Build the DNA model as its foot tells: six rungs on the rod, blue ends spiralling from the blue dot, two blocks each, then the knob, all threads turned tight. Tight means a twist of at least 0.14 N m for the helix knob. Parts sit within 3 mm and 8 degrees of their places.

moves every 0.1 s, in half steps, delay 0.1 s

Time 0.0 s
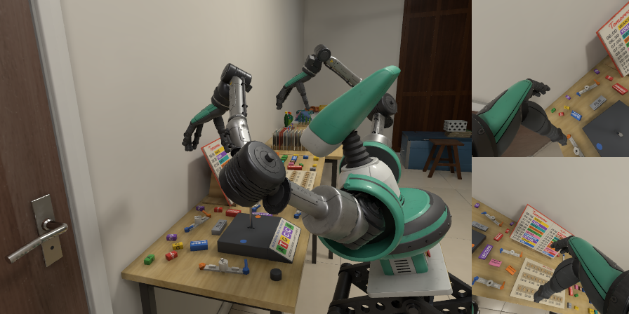C515 R556529552500600500411500546096t515488623i521606624m504606625r487607622l472604602e642533552 L479548467501600499589499454096t515512623i521394624m504394625r487393622l472396602e505542382

hold
R501494498 L501492498e495502503
R505480497e509478492 L504478498e487502510
R508464496502500501500e514460488 L505462497502500501500e487494513
R508452496e515448487 L507452495e490484515
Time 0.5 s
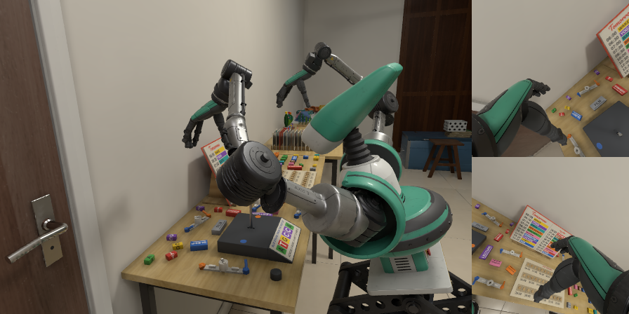C515 R556526552500600500411500546096t515488623i521606624m504606625r487607622l472604602e643531552 L479545467500600499589499454096t515512623i521394624m504394625r487393622l472396602e504542383

R504444498500500503500e512438484 L505444497e495476519
R501448498e512440484 L501450498e498474516
R500458500500500500500e511446489 L497460500e501472511
R499464502e509450492 L497464500e504472508
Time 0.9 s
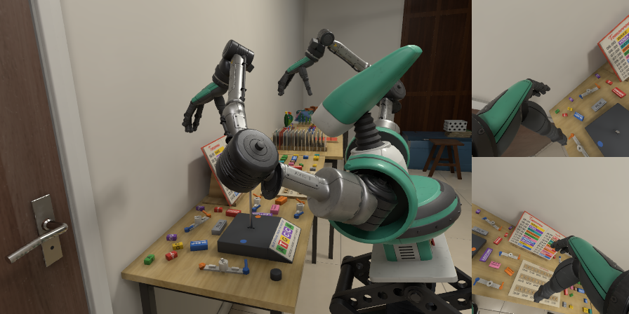C515 R557514551499600501411499546096t515488623i521606624m504606625r487607622l472604602e646519548 L480533467500600500589500454096t515512623i521394624m504394625r487393622l472396602e502537387

R499466502e511452493 L500466500e503474505
R500462500e509450492 L500464500e504472508
R498462499e509448492 L499462502e504472508
R497462500e506446492 L497462500e505472509
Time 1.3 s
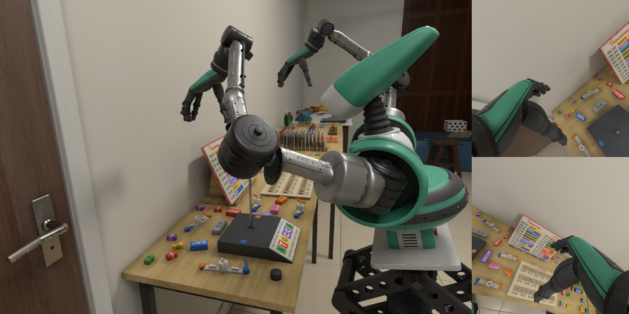C515 R557506551499600501411499546096t515488623i521606624m504606625r487607622l472604602e648508546 L480525467500600500589500453096t515512623i521394624m504394625r487393622l472396602e503531389

R496464502e506448492 L497466500500498500500e504474511
R496466502498500499500e505450494 L497468500e503480512
R496474502e505454497 L496476502e503486512
R495486503e507466498 L496488502498500499500e499498514
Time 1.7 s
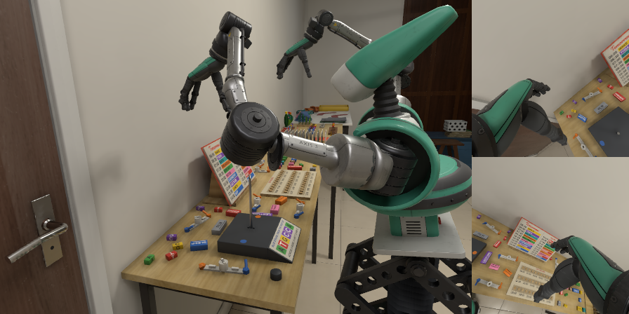C515 R556498552500600500411500546096t515488623i521606624m504606625r487607622l472604602e650496545 L480517467500600500589500454096t515512623i521394624m504394625r487393622l472396602e504525391

Re503486500 L496500502e497508513
Le498508506
R499500502
hold
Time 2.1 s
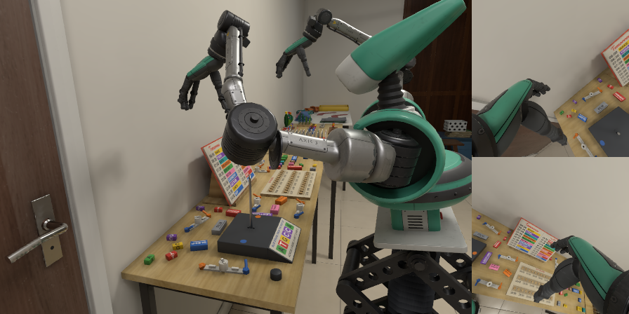C515 R556498552500600500411500546096t515488623i521606624m504606625r487607622l472604602e651492544 L479517467501600499589499454096t515512623i521394624m504394625r487393622l472396602e504526393

hold
R503496500 L502496497
R501500511499502502500
R500506536498508506500
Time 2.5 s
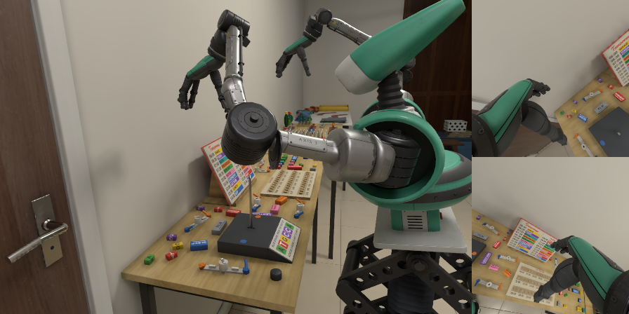C515 R556498552500600500411500546096t515488623i521606624m504606625r487607622l472604602e651492544 L479517467500600499589499454096t515512623i521394624m504394625r487393622l472396602e504526393

R501514564494512511500
R503524586492516514500e510544536
R506538609492522517500e511560544
R506554625491524518500e513572545
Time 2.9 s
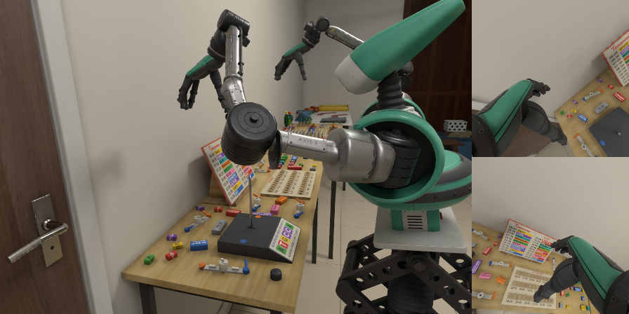C515 R555502568491600495417495555096t515488623i521606624m504606625r487607622l472604602e652498549 L479517467500600499589499454096t515512623i521394624m504394625r487393622l472396602e504526393

R508576636488526519500e511582547
R507598640489530517500e507594546
R508620636489530514500
R504644625487528513500
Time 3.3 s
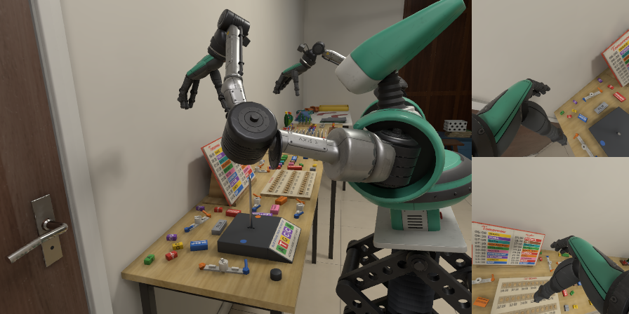C515 R556521597477597490431491572096t515488623i521606624m504606625r487607622l472604602e654516559 L479517467500600499589499454096t515512623i521394624m504394625r487393622l472396602e504525393

R499658608487528510500
R495668588489524507500
R491668564492520504500
R483664540493518502500e482606501
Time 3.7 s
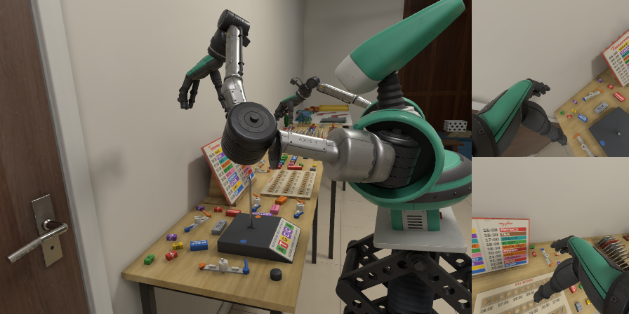C515 R555556618468594486446494584096t515488623i521606624m504606625r487607622l472604602e653540565 L479517467500600499589499454096t515512623i521394624m504394625r487393622l472396602e504526393

R480652522494514501500e478596496
R478632506494508501500e482578491
R480610497494506501500e483564489
R483584492e486550489
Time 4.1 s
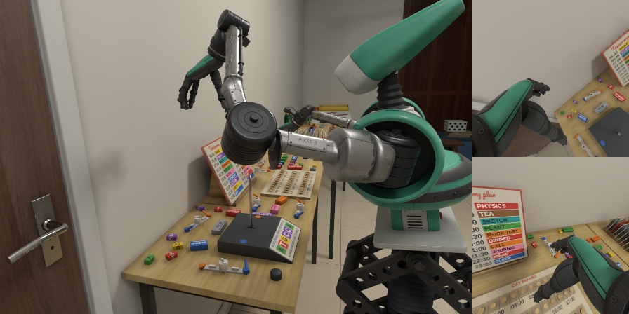C515 R551587622466593483453499588096t515488623i521606624m504606625r487607622l472604602e649560564 L479517467500600499589499454096t515512623i521394624m504394625r487393622l472396602e504526393

R486556492498502499500e489534491
R492528494e494516495
hold
hold
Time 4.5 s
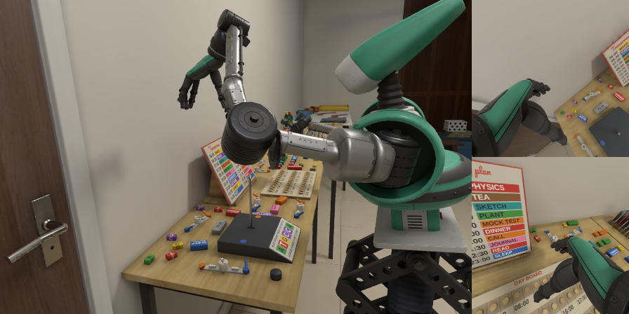C515 R548598621466593482454500589096t515488623i521606624m504606625r487607622l472604602e647568563 L479516467500600499589499454096t515512623i521394624m504394625r487393622l472396602e504526393

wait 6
Li499500500m500510500r500504501
Li497500500m500534493r500524499l501512505
Li495500500m501555471r501557481l504543504
R501498498 Li495500500m502548457r502559455l507562480
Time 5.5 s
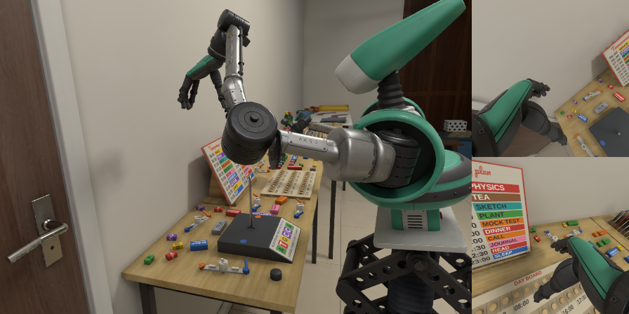C515 R548598621466593483454500589096t515488623i521606624m504606625r487607622l472604602e647568562 L479517467500600499589499454096t515512623i520394624m504408624r488401623l472398604e504526393

Lm502526462r503537450l505549456
R500498500 Lr501511468l503521457
Lm500503492l500501476
Lm500500495r500500498l500499493
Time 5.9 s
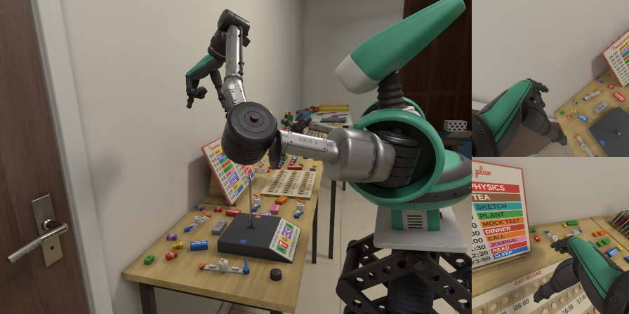C515 R548597621466593483454500589096t515488623i521606624m504606625r487607622l472604602e647568562 L479516467500600499589499454072t515512623i515395624m506456580r490460572l478462568e504526393

Lr501500498l500499497
hold
L500500500t500498501i500506502r500499496l501500499
L498518506503500500500t500493502i500513502e499506492
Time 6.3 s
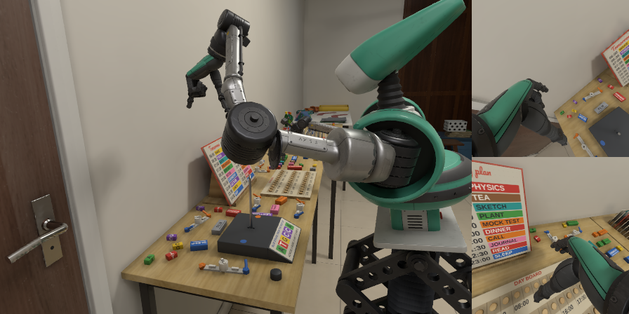C515 R548597621466593483454500589096t515488623i521606624m504606625r487607622l472604602e647568563 L479516467500600499589499454072t515512623i515395624m506456575r491461568l478461560e504526393

L493540515505502497500t500488501i500516501e500508477
L486566524509502495500t500487501i500512500e500516467
L482586529512502494500i500509500e498536468
L480602532513504493500i500511500e494554478
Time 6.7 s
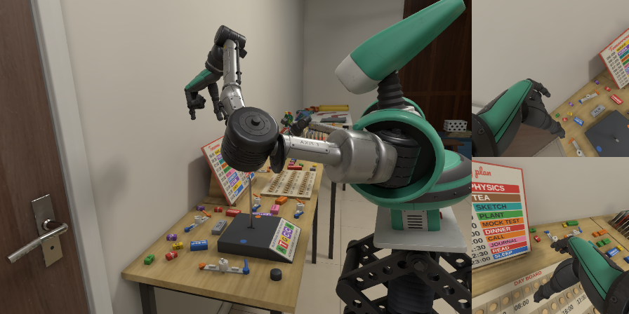C515 R548597621466593482454500589096t515488623i521606624m504606625r487607622l472604602e647568563 L477527472503600504588499453049t515499626i515412625m506456575r490460566l479461560e504528389

L477608536513504493500t500496498i500511500
L478608538515502494500t500492499i500505500
L478608538515502494500t500490500i500505500
L479608537515504494500t500489500i500503500
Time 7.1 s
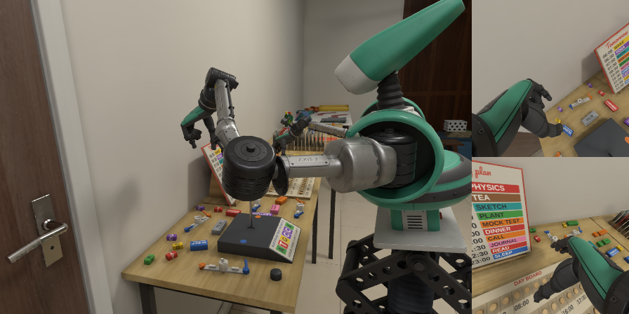C515 R548597621466593482454500589096t515488623i521606624m504606625r487607622l472604602e647568563 L472551480509599514587499451037t515491624i515423626m506456575r490460566l479461560e503540385

L479608537515504494500t500493500i501509499m500500499
L478608538513502493500t500501500i500501500
L478610538513502493500t500498500
L478610538513504493500t500490499i500507499l500500499
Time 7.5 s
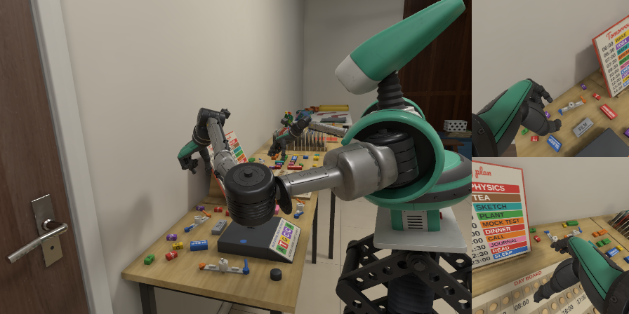C515 R548597621466593483454500589096t515488623i521606624m504606625r487607622l472604602e647568563 L468575489515596524586499449028t515485625i516428625m506456574r490460566l479461560e504553385

L477610536515504494500t500499500i500499500m500500501l500501500
L478604534515502494500t500499500l500500501
L480598532513502493500l500500501
L483578528509502495500e508530522
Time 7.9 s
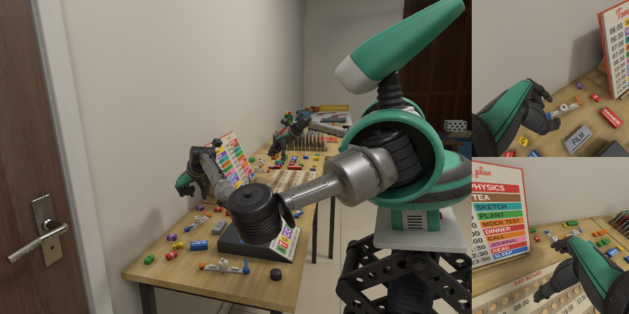C515 R548597621466593483454500589096t515488623i521606624m504606625r487607622l472604602e647568563 L463598497521592533584500446024t515481624i516427625m506456574r490460566l479461560e506565388

L488556521507500498500e505518517
L494530511504500498500
L498510503
hold
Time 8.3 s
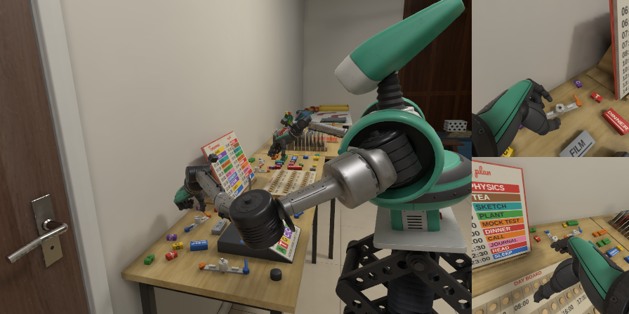C515 R548597621466593482454500589096t515488623i521606624m504606625r487607622l472604602e647568563 L461609501524590537584500445024t515481624i516426626m506456575r490460566l479461560e507570392

hold
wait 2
L500516516
L500534533
L500550533500502500500
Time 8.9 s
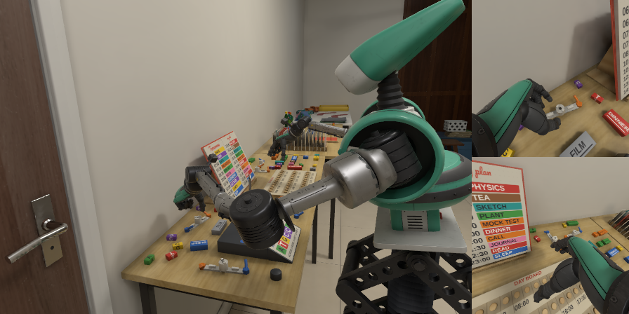C515 R548597621466593483454500589096t515488623i521606624m504606625r487607622l472604602e647568563 L461610502524590537584500446024t515481624i516426626m506456575r490460566l479461560e507570394

L499556524
L500550513
L500536503
L501520498
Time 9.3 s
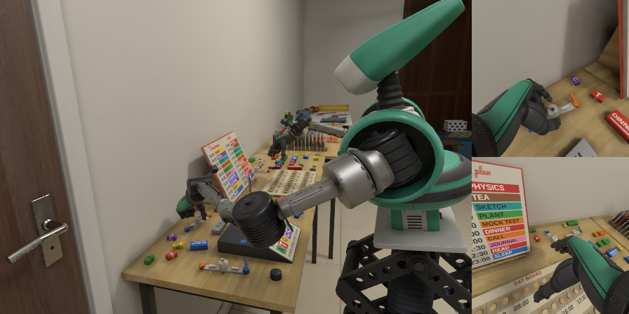C515 R548598621466593482454500589096t515488623i521606624m504606625r487607622l472604602e647568563 L461621508525590537583500445024t515481624i516426626m506456575r490460566l479461560e509574400

hold
hold
hold
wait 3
L500496500
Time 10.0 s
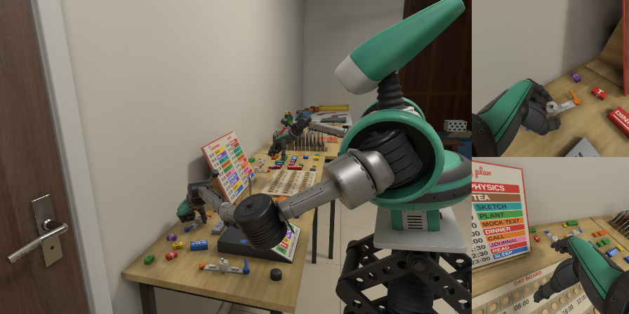C515 R548597621466593483454500589096t515488623i521606624m504606625r487607622l472604602e647568563 L461624508524590537583500445024t515481624i516426626m506456575r490460566l479461560e509575401

hold
hold
hold
L498502499t500494500i500505500
L496506499
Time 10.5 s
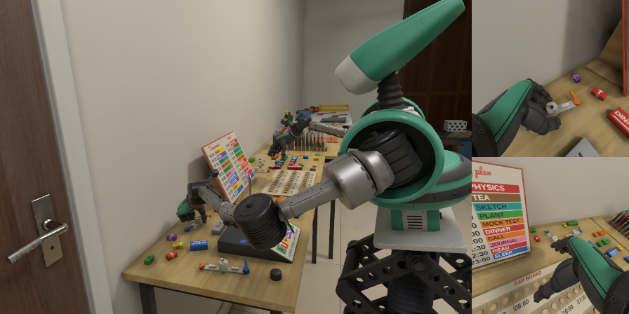C515 R548597621466593482454500589096t515488623i521606624m504606625r487607622l472604602e647568563 L461623508524590537583500445024t515481624i516426626m506456575r490460566l479461560e509575401

Lt500495500i500505500
Lt500496500i500505500
Lt500496500i500505500
Lt500496500i500506500
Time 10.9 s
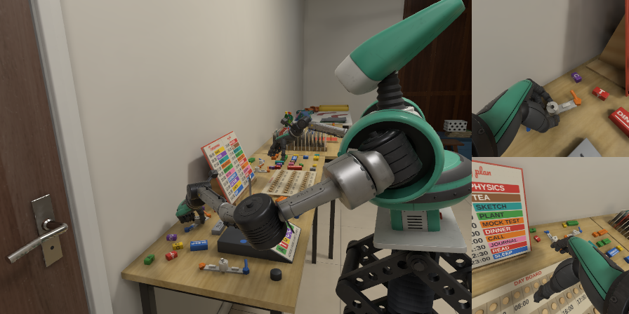C515 R548597621466593482454500589096t515488623i521606624m504606625r487607622l472604602e647568563 L460624508524590537583500445014t515474624i516433626m506456575r490460566l479461560e509575401

Lt500496500i500506500
L501494498t500497499i500504499m500500499l500500499
L502472497t501492498i501508497m500500497r500500498l500500498
L506444489t501488496i502511496r500500497l501500497
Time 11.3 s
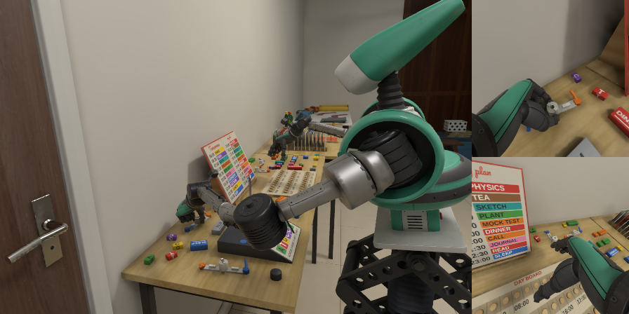C515 R548597621466593482454500589096t515488623i521606624m504606625r487607622l472604602e647568563 L460623507524590537583500445012t515473625i515435626m506456574r490460566l479461560e509575401

L514424466i501510497m500500497r500500497e488472450
L524418437500498500500t500488497i501511497m500500497r500500497l501499497e492468423
L530418419500496500500m500500497r500500497e500468409
L535420413500496500500m500500497r500500497l500500498
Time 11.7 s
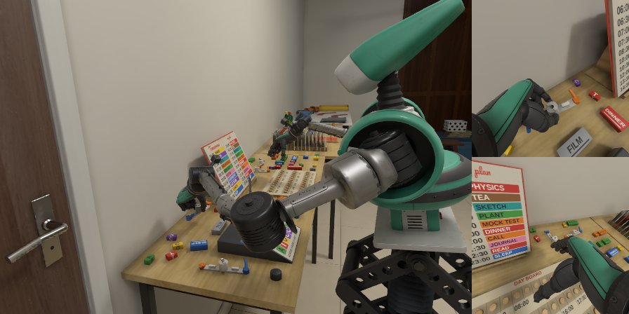C515 R548597621466593482454500589096t515488623i521606624m504606625r487607622l472604602e647568563 L464607498523590537584501446011t515472624i515436625m506456570r490460562l479460556e508570390

L537426414500496500500m500500497r500500497l500500498
L535434420
L527448437498498499500m500500497r500499497l500499498
L517462455
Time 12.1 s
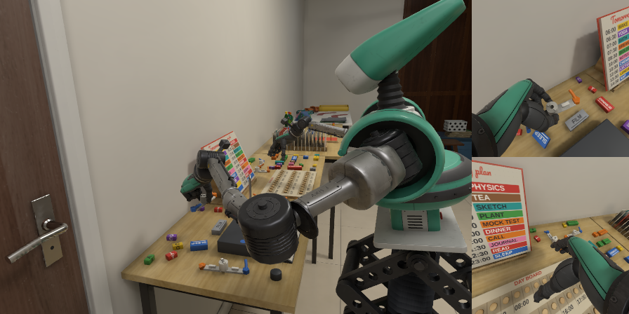C515 R548597621466593482454500589096t515488623i521606624m504606625r487607622l472604602e647568563 L471592480521590538586501449011t515472624i515436625m506456567r490460559l479460554e511563371

L510480477m500500497l500499498
L503494492
Lm500499498r499499499l500499499
hold
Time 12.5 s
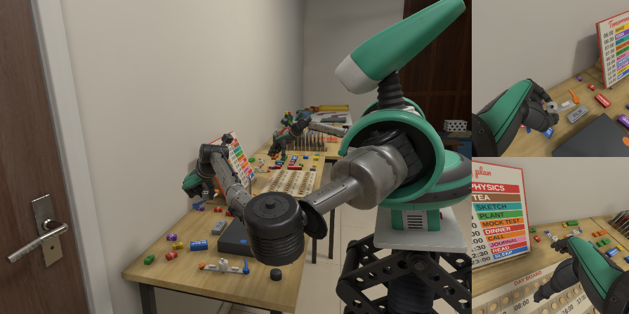C515 R548597621466593482454500589096t515488623i521606624m504606625r487607622l472604602e647568563 L473589476522590538586501449011t515472624i515436625m507456564r490459557l478459551e513561365

hold
Lr500498499 B500493503
B501482507
B503469512
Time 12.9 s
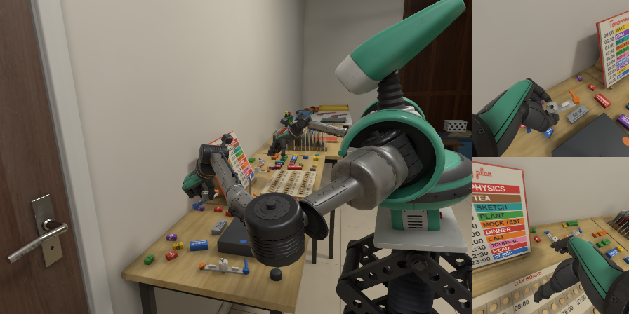C515 R547597621467593483454500589096t515488623i521606624m504606625r487607622l472604602e647568563 L473589476522590538586500450011t515472624i515436625m507455563r490457556l478458551e513561366

B504459516
B504451520
B504447522
B504445523
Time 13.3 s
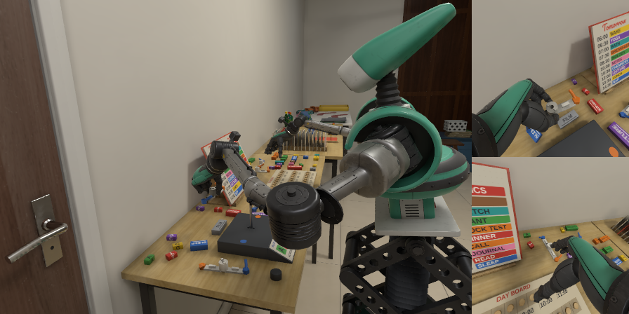C515 R546598636468593481449500586096t515488623i521606624m504606625r487607622l472604602e648568581 L479589487520590539589500454011t515472624i515436625m507455563r490457556l478458551e523561377

B504447522
B504452520
B504460516
B503470512
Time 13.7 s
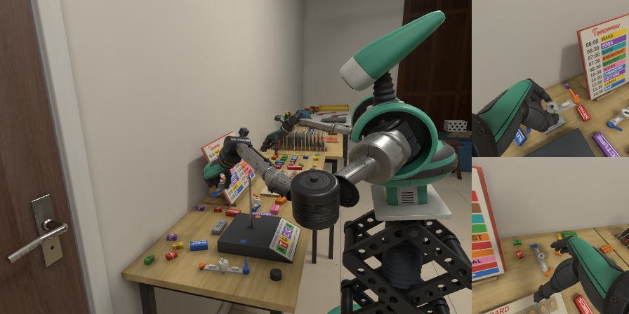C515 R542598653469592478444500583096t515488623i521606624m504606625r487607622l472604602e647568604 L485589500517590540592500460011t515472624i515436625m507455563r490457556l478458551e537561392

B501482507
hold
hold
hold
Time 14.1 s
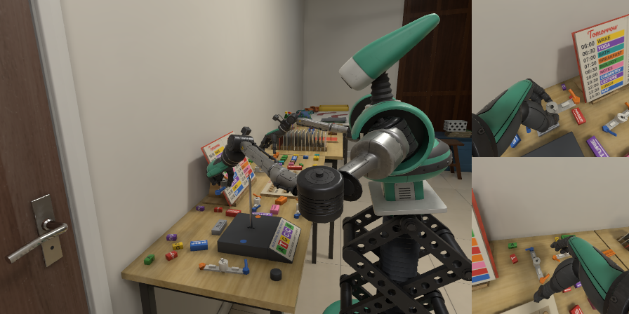C515 R541598657469592478442501582096t515488623i521606624m504606625r487607622l472604602e646568613 L487589503516590540592500462011t515472624i515436625m507455563r490457556l478458551e541561399

hold
hold
hold
hold
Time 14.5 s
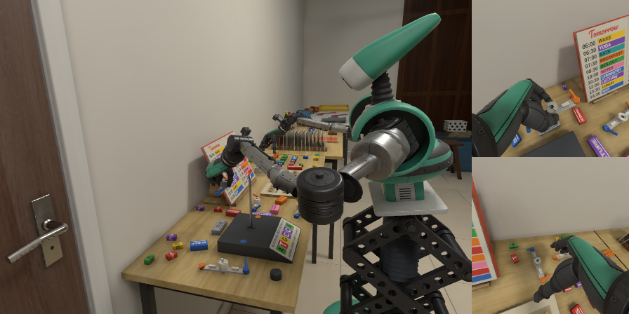C515 R540598657469593478442500582096t515488623i521606624m504606625r487607622l472604602e646568613 L487589503516590540592500462011t515472624i515436625m507455563r490457556l478458551e541561399

hold
hold
hold
hold
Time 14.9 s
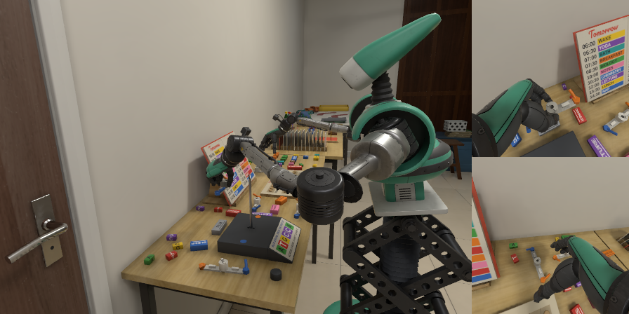C515 R540597657469593478442500582096t515488623i521606624m504606625r487607622l472604602e646568613 L487589503516590541592500462011t515472624i515436625m507455563r490457556l478458551e541561399

Ri499500500m500490500r500497501
Ri497500500m500466493r500476499l501488505
Ri495500500m501445471r501442481l505457504
Ri495500500m502452457r502441455l507438480
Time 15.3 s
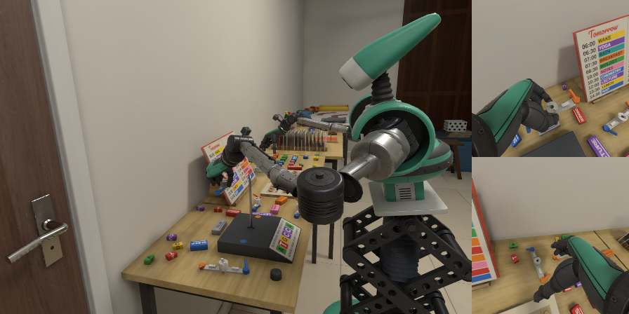C515 R541597657469593478442500582091t515488623i519606624m504582622r487590622l473596606e646568613 L487589503516590541592500462011t515472624i515436625m507455563r490457556l478458551e541561399

Rm502474462r503463450l505451456
Rm501492480l503479459
Rr501499489l501498478
Rm500500495l500501492
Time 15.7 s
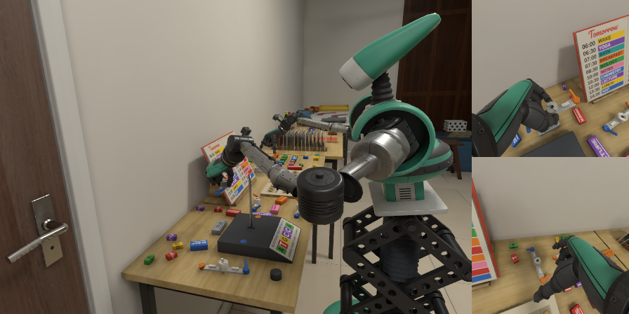C515 R541597657469593478442500582072t515488623i515605624m506544579r490540571l479538566e646568613 L487589503516590541592500462011t515472624i515436625m507455563r490457556l478458551e541561399

Rr500500498
R498502499t500503501i500492502m500500497r500501496l500500497 L501496498
R485510490498506503500t500508502i500486502 L507478488
R468522482495512506500t500511501i500484501 L514456476500498500500
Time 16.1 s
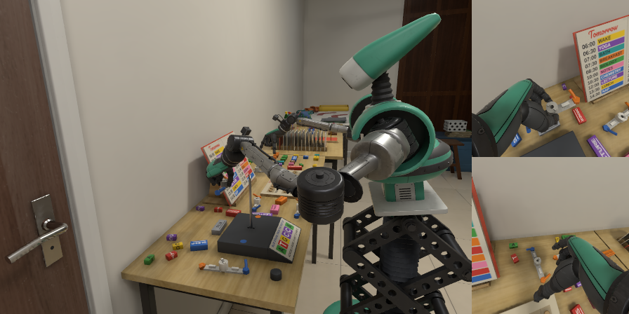C515 R540598656469592478443500582068t515489623i515601625m506544575r490540567l479539560e646568613 L487588503517590540592500462011t515472624i515436625m507455563r490457556l478458551e541561399

R449536470495516509500t500512501i500488500 L522434459500496500500
R437544463494520513500t500510500i500489500 L529420447500496500500
R432546460494522513500t500510500i500488500 L536414434500496500500
R436544462494522513500t500510500i500488500e452556470 L541418428498496499500
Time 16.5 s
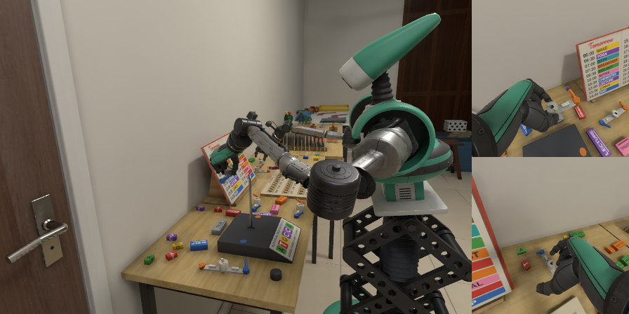C515 R528606650459589479454500589045t515503625i515583626m506543574r490541566l479539559e640575611 L492573493515590541593501464011t515472624i515436625m507455563r490457556l478458551e545555392

R449536470496518512500t500510500i500488500 L546444419498496499500
R466526478497514508500t500509500i500495500 L546472419
R483512489t500509500i500496500 L538498436498498499500
Rt500509500 L525514459
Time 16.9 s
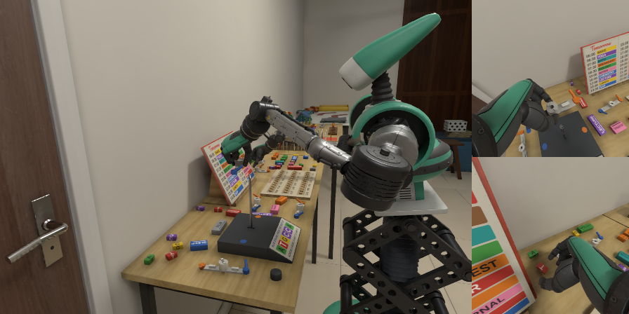C515 R518613644450585481465500594027t515515625i515571626m506543574r490541566l479539559e632584605 L501563476513590541595501467011t515472624i515436625m507455563r490457556l478458551e559545379

R500502500t500503499i500493499 L512514481
Rt501516496i502480495m500500498r500500498l500501498
Rt500501500i500499500m500501500r499500500l500501500
Rt500512498i501493498m500500499r500500499l500500499
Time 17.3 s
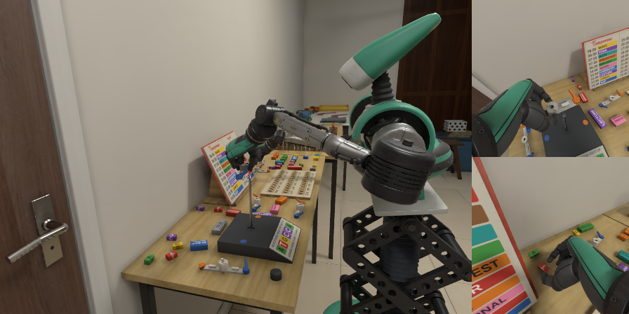C515 R517613644450585482465500594008t516527623i516558623m506543573r490541565l479539558e631585605 L504566473514590541595500468011t515472624i515436625m507455563r490457556l478458551e567541375

Rt499496501i499511502m500500501r500500501l500500501
L503500502501502498500t499488497
L505500507501504498500
L507502508
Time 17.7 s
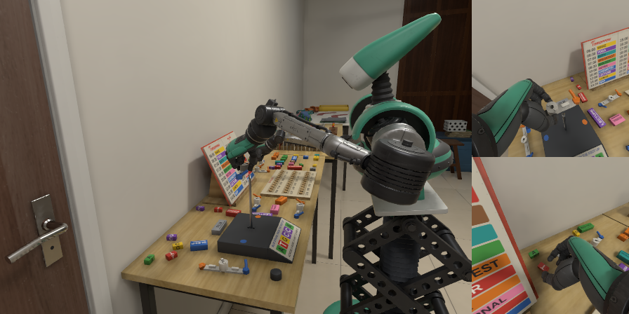C515 R517613644450585482465500594015t515526624i516568625m506544574r490540566l478539559e631585605 L504566473515590541594500467011t514472624i515436625m507455563r490457556l478458551e566541375

L507502508501504498500
L508502509
L509502507503504500500
L509502507
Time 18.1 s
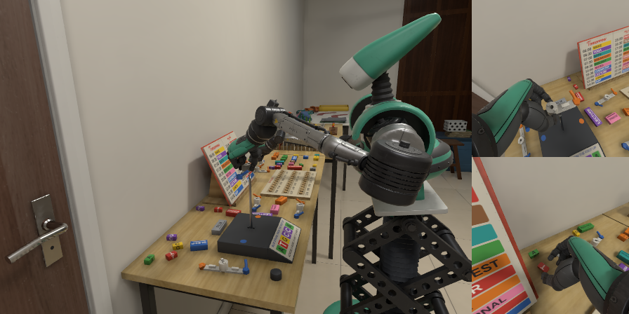C515 R517613644450585482465500594017t515524624i515569625m506544574r490540566l478539559e631585605 L506566475517589542593499464011t514471624i515436625m507455563r490457556l478458551e566541375

L507500508501504498500
L507500508
L507502508500504500500
L505504507500504500500t502489497
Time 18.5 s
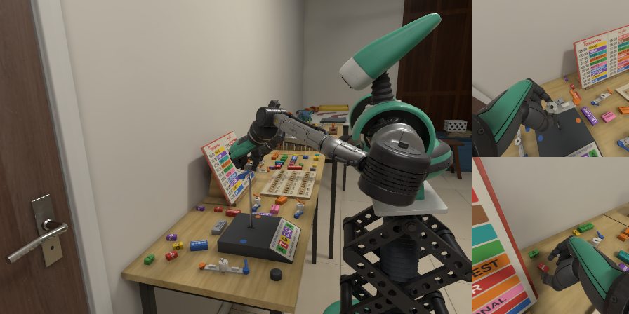C515 R517613644450585482465500594017t515524624i515569625m506544574r490540566l478539559e631585605 L507567476518589542593499462011t514471624i515436625m507455563r490457556l478458551e565542375

L503508502
L500510500
L500510500
L501508498
